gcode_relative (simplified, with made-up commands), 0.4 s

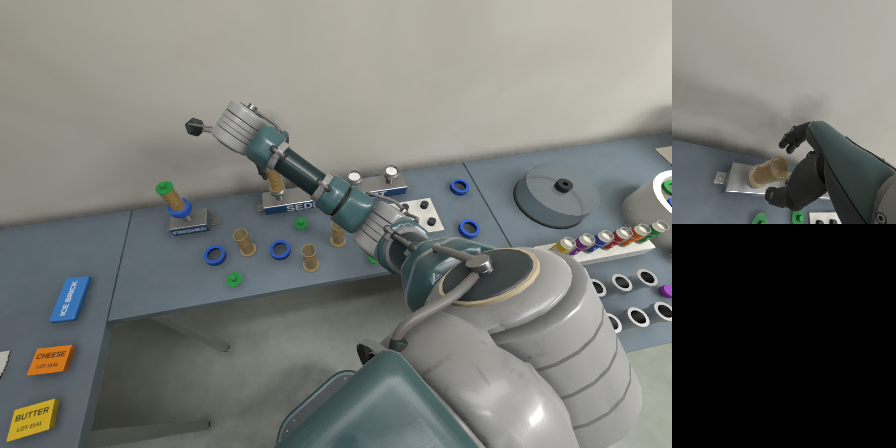R 616 -235 178, 1 0 -100, 68 -73 1, 59, tips 15 9 125, 24 83 126, 6 83 126, -10 41 60, -22 40 55. Base. Head -38 58. Camera 108 -47 709, 42 -33 -85, -62 -78 0

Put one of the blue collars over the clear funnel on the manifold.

G91 G1 X-7.1 Y37.8 Z18.6 A4.1 B-1.6 C12.2 S75.4
M100 (thumb) -0.1 -0.3 0.1
M100 (index) 0.0 2.8 0.0
M100 (middle) 0.0 3.1 0.1
M100 (ring) 0.1 0.4 0.8
M100 (little) -0.5 0.0 1.1
